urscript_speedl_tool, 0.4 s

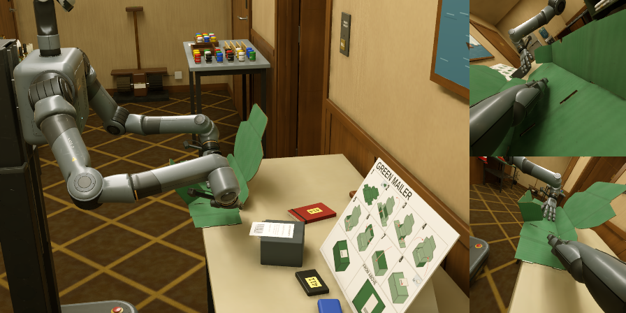R -55 787 1470, -12 99 7, 21 -4 98, 27, tips 58 103 74, 33 141 99, 6 153 102, -22 144 97. L -102 839 1869, 6 97 -24, -16 24 96, 28, tips 58 -103 74, 33 -142 96, 6 -153 101, -22 -145 97. Base. Camera 1605, -1 36 93, 100 2 0

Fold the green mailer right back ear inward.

speedl(in_tool([-0.016, -0.005, 0.000, -0.01, 0.02, 0.03]), a=5) # right
rq_move(182) # right
set_thumb([0.000, 0.000, 0.000]) # right
set_index([0.000, 0.000, 0.000]) # right
set_middle([0.000, 0.000, 0.000]) # right
set_ring([0.000, 0.000, 0.000]) # right
speedl(in_tool([0.000, 0.000, 0.000, 0.00, 0.00, 0.00]), a=5) # left
rq_move(218) # left
set_thumb([0.000, 0.000, 0.000]) # left
set_index([0.000, 0.000, 0.000]) # left
set_middle([0.000, 0.000, 0.000]) # left
set_ring([0.000, 0.000, 0.000]) # left
set_base([0.000, 0.000, 0.000])
